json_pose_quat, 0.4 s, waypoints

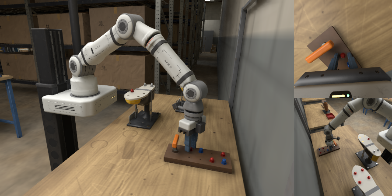R 678 -217 36, 0 0 -100, 49 87 0, 28. Camera 717 -894 442, -29 91 -30, 95 31 0
{"arm": {"position": [0.678, -0.217, 0.036], "rotation": [0.002, -0.251, -0.968, 0.000], "gripper": 0.028}}

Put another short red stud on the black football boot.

{"arm": {"position": [0.678, -0.217, 0.037], "rotation": [-0.002, -0.252, -0.968, -0.001], "gripper": 0.000}}
